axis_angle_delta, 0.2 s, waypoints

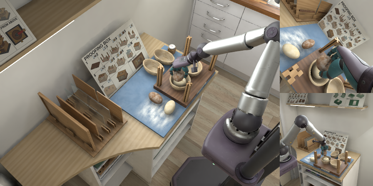R 486 -133 162, -4 -5 -100, 90 43 -6, 39, tips 15 10 125, 15 82 126, 6 45 62, -10 43 56, -22 41 51. Base. Camera 37 675 1283, 39 -42 -82, -74 -67 -1

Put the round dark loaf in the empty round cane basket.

position: 0.3 -6.8 -0.8; rotation: 0.09 -0.28 -0.96 3.7; gripper: 2.4; thumb: 0.1 1.1 0.0; index: 0.1 -1.1 -0.1; middle: 0.0 0.0 0.0; ring: 0.0 0.0 0.0; little: 0.0 0.0 0.0
base: 0.0 0.0 0.0
